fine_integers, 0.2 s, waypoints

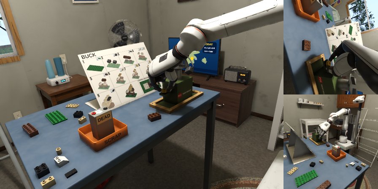R 610 102 97, 26 -41 -87, 85 52 1, 8, tips 20 46 176, 22 88 178, 9 62 96, -14 58 85, -30 57 76. Base. Camera 70 690 398, 71 -60 -37, -67 -74 -9
60977,10156,9689,13065,23317,-3319,796,1972,4578,17624,2239,8821,17771,915,6187,9572,-1380,5783,8491,-2997,5702,7634,0,0,0

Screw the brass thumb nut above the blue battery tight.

61007,10245,9689,17396,20680,-4634,0,2371,6079,17220,2407,7519,17404,924,6292,9002,-1475,6036,8024,-3035,5873,7218,15,13,1
